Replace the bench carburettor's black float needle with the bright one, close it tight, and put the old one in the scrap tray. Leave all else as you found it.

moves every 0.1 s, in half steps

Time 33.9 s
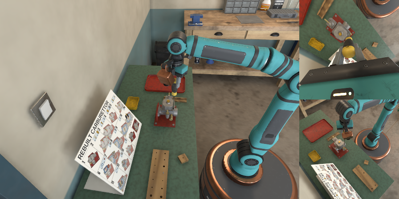C542 R528652443500600500574500433031

R500498500500632500500
R502498502500632500500
R502496502500632500500
R504496502500634500500
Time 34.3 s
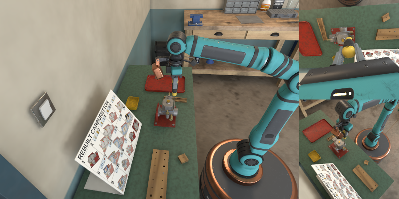C542 R528652444500600499493499400031

R502496500502624500500
R502498500502606500500
R502500500502576500500
R504504500500542500500
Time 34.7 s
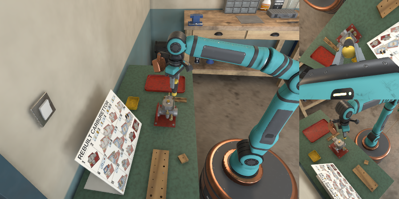C542 R528652444500600500438500422031

R504506500
hold
hold
hold
R500496500
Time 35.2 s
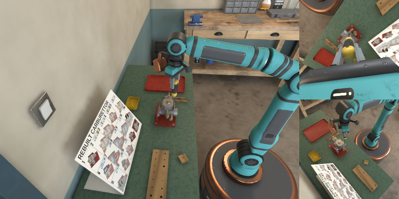C542 R528653444500600500435500424031

R500492502
R500496502
R502500500
R504504500
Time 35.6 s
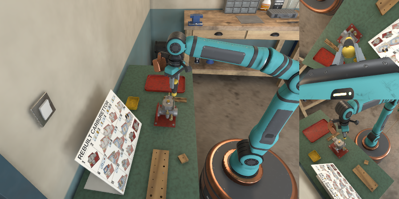C542 R528653444500600500435500424031

hold
hold
hold
hold
R502498498500456500500
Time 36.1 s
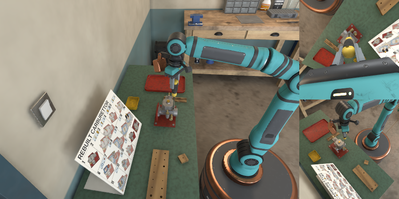C542 R528653444500600500436500423031

R502498498500412500500
R502498498500376500500
R502498498498368500500
R502498498498366500500
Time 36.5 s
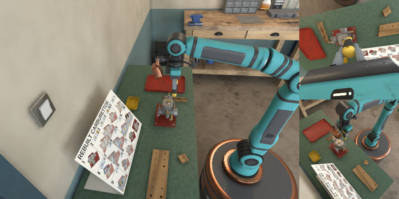C542 R528653444500600500501500400031

R502498498498366500500
R502498498500366500500
R504498498500366500500
R504498498500366500500
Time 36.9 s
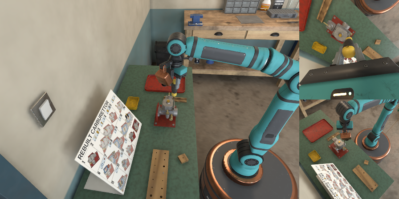C542 R528653443500600500573500432031

R504498500500366500500
R504498500500366500500
R504498500500366498500
R504498500500366500500
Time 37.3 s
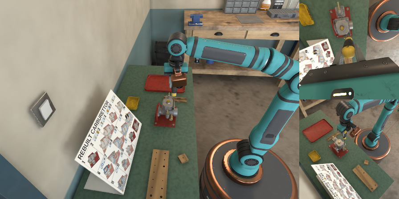C542 R529653443500600500600500506031

R502498500500366500500
R502498500500366500500
R502498500500366500500
R504496500500378500500
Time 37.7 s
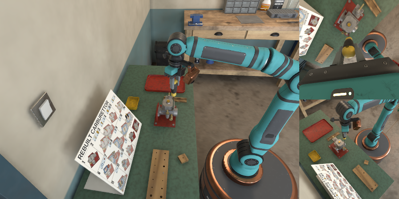C542 R529653443500600500564500577031

R504492500500418500500
R502488500500472500500
R502488500500536500500
R502492500500584500500
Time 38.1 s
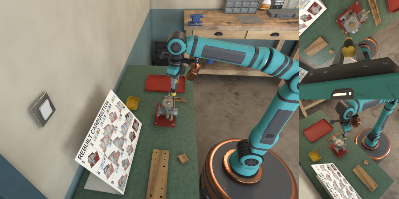C542 R529652443500600500555500584031

R502496500500616500500
R502498500500628500500
R500498500500630500500
R500498500500632500500
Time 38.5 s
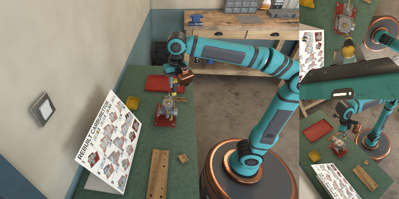C542 R528652443500600500597500523031

R500496500500632502500
R502496500500634502500
R502496500500634502500
R502498500500634500500
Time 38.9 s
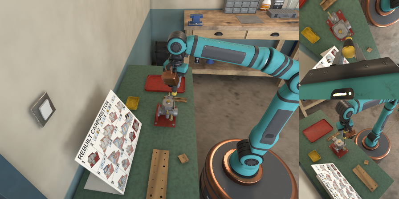C542 R528652443500600500584500446031

R500498500500634500500
R500498502500632500500
R502496502500632500500
R504496502500634500500
